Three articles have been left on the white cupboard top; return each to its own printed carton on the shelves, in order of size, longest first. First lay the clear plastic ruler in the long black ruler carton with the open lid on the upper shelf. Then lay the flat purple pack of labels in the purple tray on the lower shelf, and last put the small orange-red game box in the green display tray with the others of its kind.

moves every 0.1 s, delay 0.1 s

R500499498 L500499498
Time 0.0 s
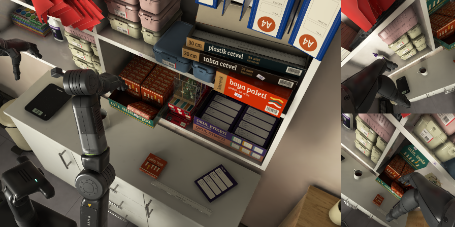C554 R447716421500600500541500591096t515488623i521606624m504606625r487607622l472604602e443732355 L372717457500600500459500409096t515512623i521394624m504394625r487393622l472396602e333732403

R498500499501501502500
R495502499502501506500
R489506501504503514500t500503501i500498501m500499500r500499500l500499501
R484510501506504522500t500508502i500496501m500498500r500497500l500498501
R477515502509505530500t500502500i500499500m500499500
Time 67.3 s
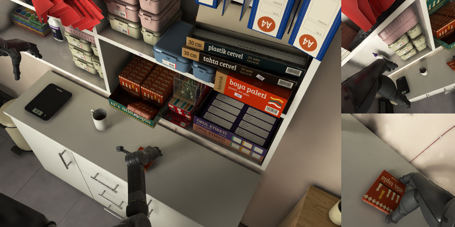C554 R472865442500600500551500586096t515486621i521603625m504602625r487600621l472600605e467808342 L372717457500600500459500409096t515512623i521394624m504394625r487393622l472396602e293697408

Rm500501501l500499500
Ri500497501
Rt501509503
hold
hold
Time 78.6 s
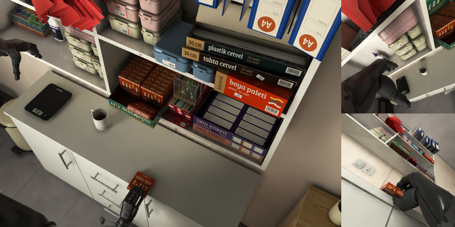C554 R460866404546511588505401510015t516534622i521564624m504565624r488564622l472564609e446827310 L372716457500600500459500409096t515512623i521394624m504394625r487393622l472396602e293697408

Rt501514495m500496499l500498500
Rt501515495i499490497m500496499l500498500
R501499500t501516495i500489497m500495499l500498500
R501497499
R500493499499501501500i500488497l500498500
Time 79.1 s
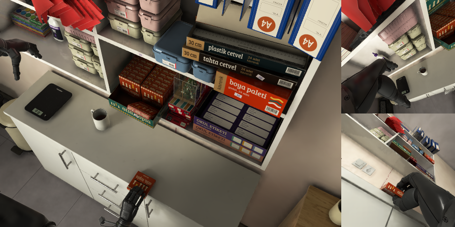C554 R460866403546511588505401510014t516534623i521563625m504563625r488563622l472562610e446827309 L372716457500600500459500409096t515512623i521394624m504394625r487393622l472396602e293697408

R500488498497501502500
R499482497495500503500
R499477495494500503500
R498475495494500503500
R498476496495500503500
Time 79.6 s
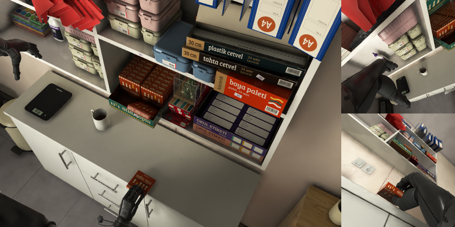C554 R460860403546517587508402515014t516534623i521563625m504563625r488562621l472561610e450826300 L372716457500600500459500409096t515512623i521394624m504394625r487393622l472396602e293697408

R498482497496499502500e505495481
R499488498
R500494499499500501500
R500497500500500500500
hold
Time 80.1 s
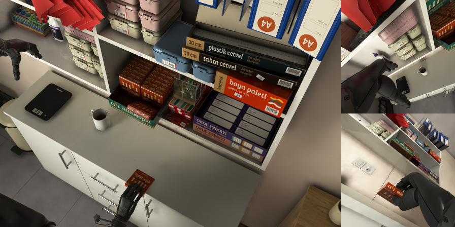C554 R459853401545524586511403522014t516533623i521563625m504563625r488562621l472561610e453823291 L372716457500600500459500409096t515512623i521394624m504394625r487393622l472396602e293697408

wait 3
R500500500
R501500500
hold
hold
R501494501499499501500t499516494r500499500l501500500
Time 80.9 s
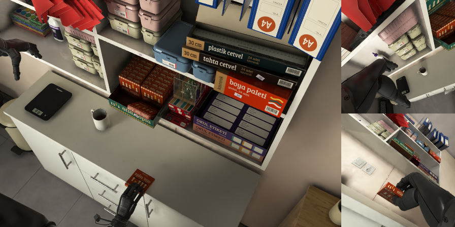C554 R459853401545524586511403521014t516533623i521563625m504563625r488562621l472561610e453823292 L372716457500600500459500409096t515512623i521394624m504394625r487393622l472396602e293697408

R502487503498498503500
R503475506496495505500
R503464509494492507500
R503452512492489509500
R501445515490487510500
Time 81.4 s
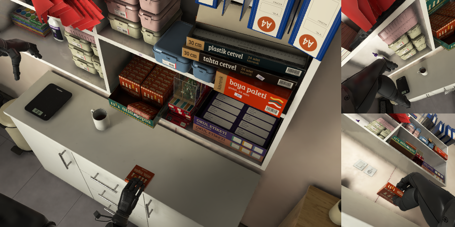C554 R460841405535535587517406530014t516534623i521563625m504563625r488563622l473561610e461819286 L372716457500600500459500409096t515512623i521394624m504394625r487393622l472396602e293697408

R498441518490487510500
R494443520490487510500
R490444521492487509500e524489511
R487446521492487508500i499488496m500495498l499499499e540480524
R485447521492488507500e551470535
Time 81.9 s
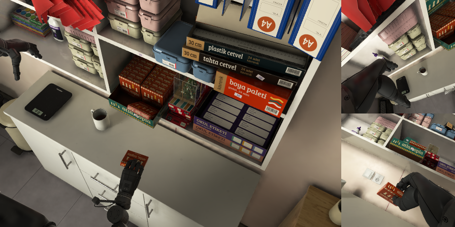C554 R456815414509551585522415549014t516534623i521563625m504563625r488563622l472561610e473812287 L372716457500600500459500409096t515512623i521394624m504394625r487393622l472396602e293697408

R483447521490489507500
R482446519490491506500
R481445516489492505500
R481443512489493504500
R481441509488494503500e525460550
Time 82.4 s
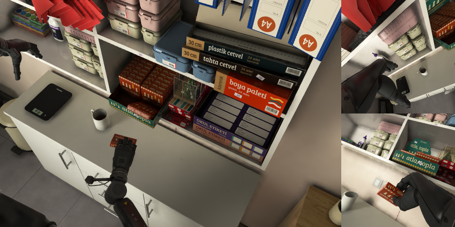C554 R447790423492565576521427565014t516534623i520563625m504563625r488562622l471561609e492796308 L372716457500600500459500409096t515512623i521394624m504394625r487393622l472396602e293697408

R483440506488496502500e519459550
R485439504488497502500e513458551
R488438501488499502500e508456550
R491438500488500501500
R493437499487501500500
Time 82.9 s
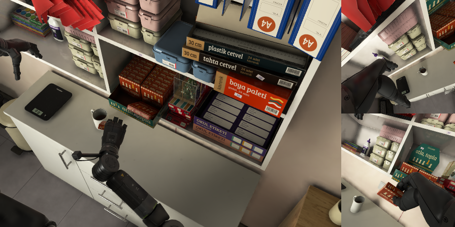C554 R441765424488577563520440578014t516534623i520563625m504563625r488562622l471561609e498780327 L372717457500600500459500409096t515512623i521394624m504394625r487393622l472396602e293697408

R495436499486502500500
R498437500486504499500e491437543
R502438503486506498500e490434535
R506443510485508498500
R510449517485510497500
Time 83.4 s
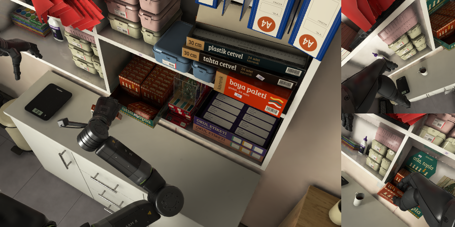C554 R441734425493591541526462589014t516534623i520563625m504563625r488562622l471561609e493747352 L372717457500600500459500409096t515512623i521394624m504394625r487393622l472396602e293697408

R513463528486512496500
R516475537488514495500i500487495m501495497l501500500
R517488541491514495500
R517496540494512496500
R514502532497509497500
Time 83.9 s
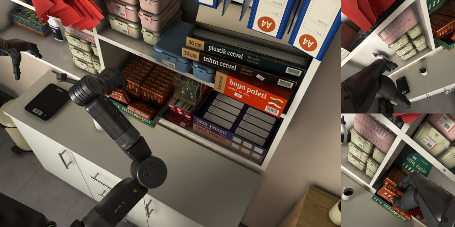C554 R448724441506597523542477588014t516533623i520562625m504562624r488562622l472561609e480730364 L372717457500600500459500409096t515512623i521394624m504394625r487393622l472396602e293697408

R510503522498506497500
R506502511500504498500
hold
hold
hold
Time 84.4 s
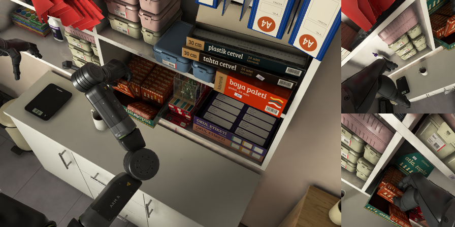C554 R451725448509597521547477585014t516533623i520562625m504562624r488562622l472561609e477729367 L372717457500600500459500409096t515512623i521394624m504394625r487393622l472396602e293697408

hold
hold
R500499499
hold
R500498498
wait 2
R500499498
hold
R501500499
R502502501
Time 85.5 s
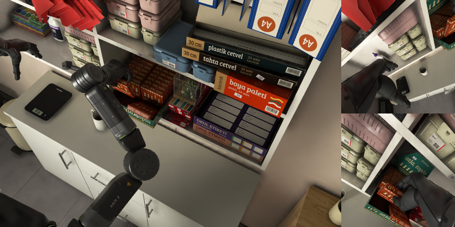C554 R451725448509597521547477585014t516533623i520562625m504562624r488562622l472561609e477729367 L372717457500600500459500409096t515512623i521394624m504394625r487393622l472396602e293697408

R504506503
R506510506
R507513509501500501500
R507514509
R506514507
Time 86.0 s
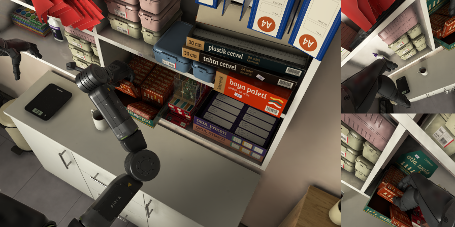C554 R453730451509597521547477585014t516533623i520562625m504562624r488562622l472561609e477733367 L372717457500600500459500409096t515512623i521394624m504394625r487393622l472396602e293697408

R504513504
R501512503499500501500e502505499
R499510501
R499510500
R499510500499500500500
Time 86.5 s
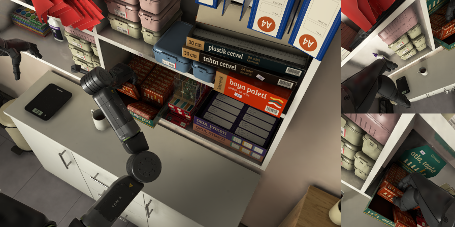C554 R454736453508598520547478586014t516533623i520562625m504562624r488562622l472561609e478736367 L372717457500600500459500409096t515512623i521394624m504394625r487393622l472396602e293697408

R500511500499500501500
R500510499498500502500
R501510499497500502500t500517494i500488496m500496499
R502509498494500503500
R502508498492500505500
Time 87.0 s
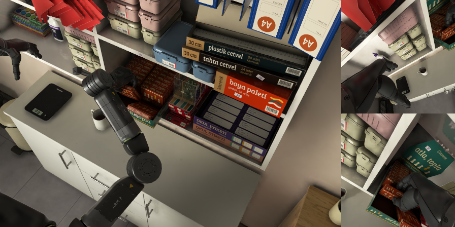C554 R454741454506599516547483586015t515532623i521561625m504562624r488563622l472561609e478738368 L372717457500600500459500409096t515512623i521394624m504394625r487393622l472396602e293697408

R502507498490500506500
R502507498490500506500
R503507498490500506500t502520493i500492497m500497500r500499500
R503506497491501506500
R502506497493501505500
